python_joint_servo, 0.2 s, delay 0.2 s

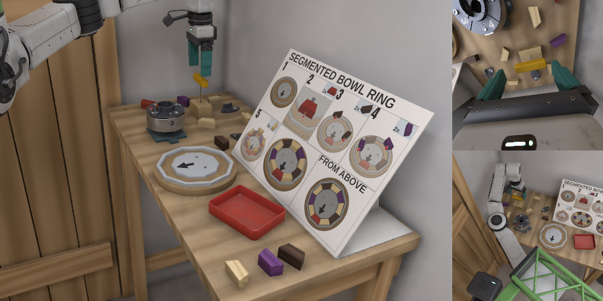R joints 10 96 85 45 -91 -98 17, 845 -390 157, 0 0 -100, 96 29 0, 94. Torso joints 355. Base. Camera -337 -327 527, 87 -11 -48, -11 -99 4
arm.servo_j([0.181, 1.674, 1.484, 0.793, -1.587, -1.704, 0.300])
arm.gripper.move(0.094)
torso.move(0.355)
base.move(0.000, 0.000, 0.000)

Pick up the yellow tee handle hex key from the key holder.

arm.servo_j([0.169, 1.646, 1.492, 0.835, -1.546, -1.648, 0.231])
